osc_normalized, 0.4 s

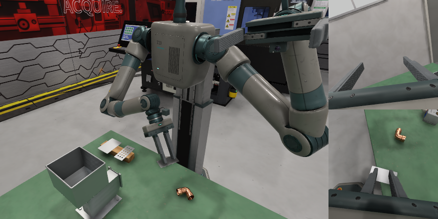R 350 222 18, 12 57 -81, 98 -20 0, 35. L 474 518 547, 99 7 -7, 6 -98 -19, 128. Camera 810 624 593, -64 -60 -48, -69 72 1

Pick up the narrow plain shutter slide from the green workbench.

[-0.007, -0.001, 0.065, 0.034, 0.043, -0.030, 0.45, 0.001, -0.001, -0.006, -0.002, 0.002, -0.007, -1.00]
